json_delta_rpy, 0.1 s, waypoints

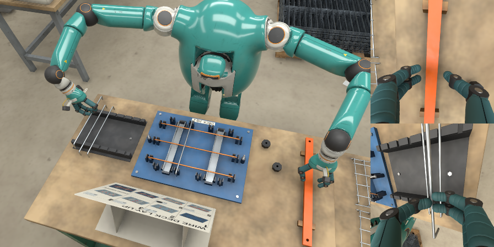R 411 -483 88, 0 37 -93, 0 -93 -37, 0, tips 0 -9 129, 12 7 131, -12 7 130. L 486 465 58, 16 0 -99, 0 -100 0, 44, tips 0 31 145, 12 -30 147, -12 -30 147. Base. Camera 1001 147 1045, -54 -18 -82, -26 96 -4

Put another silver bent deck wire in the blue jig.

{"right": {"position": {"x": -0.7, "y": 75.8, "z": 4.8}, "rotation": {"roll": -0.3, "pitch": 0.1, "yaw": 0.0}, "thumb": {"thumb_x": 0.0, "thumb_y": 14.7, "thumb_z": -10.6}, "index": {"index_x": 0.0, "index_y": -12.4, "index_z": -7.7}, "middle": {"middle_x": 0.0, "middle_y": -12.4, "middle_z": -7.6}}, "left": {"position": {"x": 0.7, "y": 0.0, "z": -0.2}, "grip": 0.34, "thumb": {"thumb_x": 0.0, "thumb_y": -0.4, "thumb_z": 0.3}, "index": {"index_x": 0.0, "index_y": 0.4, "index_z": -0.1}, "middle": {"middle_x": 0.0, "middle_y": 0.3, "middle_z": -0.1}}, "base": {"forward": -0.1, "left": -0.1, "turn_left": 0.0}}
